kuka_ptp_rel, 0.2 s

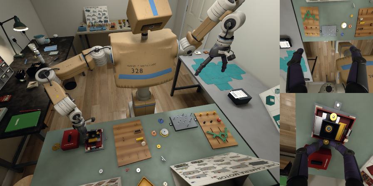R joints 71 72 -89 108 -76 -11 113, 294 -446 82, -1 0 -100, 98 21 -1, 15, tips 0 -16 146, 0 16 147. L joints 165 28 -129 105 -84 60 -123, 299 282 478, 0 0 -100, 0 -100 0, 126, tips 0 75 146, 0 -74 147. Torso joints 587. Base. Camera 773 -179 888, -69 13 -71, 20 98 -1

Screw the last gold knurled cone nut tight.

R: GRIP(9.1)
R: SET_thumb({thumb_x 0.0, thumb_y 5.1, thumb_z 0.0})
R: SET_index({index_x 0.0, index_y -5.5, index_z -0.1})
